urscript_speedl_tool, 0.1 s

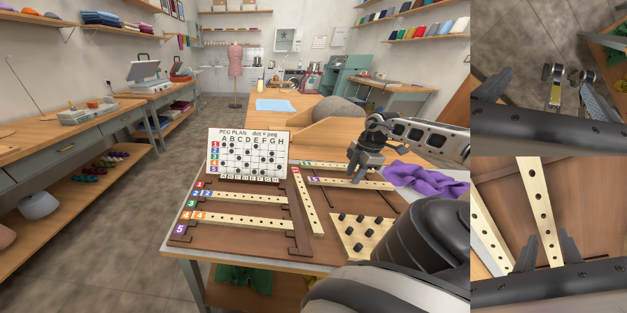R 431 376 443, -1 100 0, -12 0 -99, 36. L -357 255 14, 0 100 0, 81 0 59, 110. Base. Head -36 33. Camera 438, 0 55 84, 100 0 0

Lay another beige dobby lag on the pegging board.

speedl(in_tool([0.002, -0.002, 0.051, 0.00, 0.00, 0.00]), a=5) # right
rq_move(172) # right
speedl(in_tool([0.000, 0.000, 0.000, 0.00, 0.00, 0.00]), a=5) # left
rq_move(0) # left
set_base([0.000, 0.000, 0.00])
set_head([0.00, 0.00])
